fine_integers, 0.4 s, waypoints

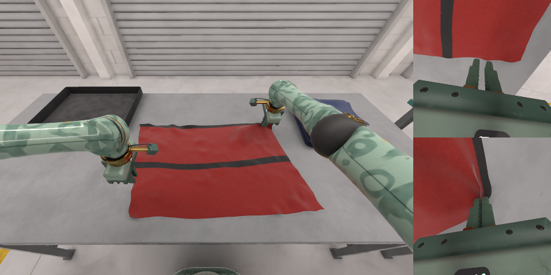R 697 -270 826, 24 -1 -97, 97 1 24, 3. L 396 234 884, 3 8 -100, -100 0 -3, 12. Base. Head 0 49. Camera 152 0 1350, 66 0 -75, 0 -100 0
69748,-27007,82630,20797,20996,2459,339,39567,23419,88372,-21665,21624,487,1199,0,0,0,-17,8504

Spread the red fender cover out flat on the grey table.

69796,-27037,82599,20796,20991,2455,513,33794,22928,83794,-22172,22120,144,1199,-2,15,2,-46,8500
